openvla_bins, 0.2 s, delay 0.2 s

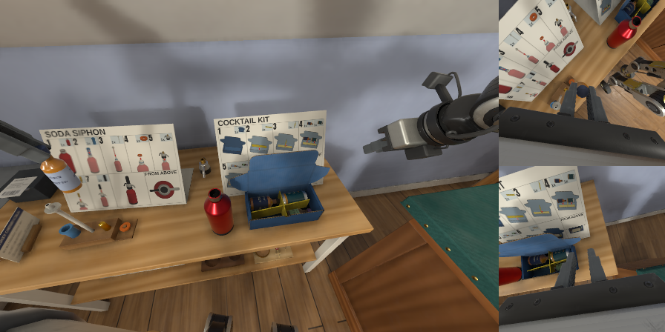R 303 -43 401, -8 17 98, 99 -11 10, 21. L -386 -27 303, 26 50 82, 60 58 -55, 18. Base. Camera 567, 0 -70 -72

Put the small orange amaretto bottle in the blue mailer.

128 128 128 128 128 128 50 163 121 135 126 131 137 0 128 128 128
